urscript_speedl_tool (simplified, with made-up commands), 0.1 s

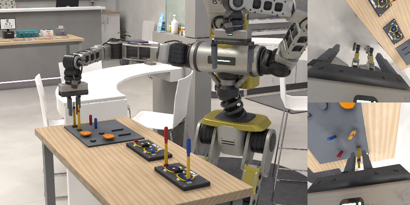R -327 520 2025, 0 100 0, -90 0 -45, 21. L 253 272 1650, 0 100 0, -86 0 50, 110. Camera 583, 0 23 97, 100 0 0

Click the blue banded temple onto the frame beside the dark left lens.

right: speedl(in_tool([0.000, 0.000, 0.000, 0.00, 0.00, 0.00]), a=5)
right: rq_move(255)
left: speedl(in_tool([0.000, 0.000, 0.000, 0.00, 0.00, 0.00]), a=5)
left: rq_move(0)
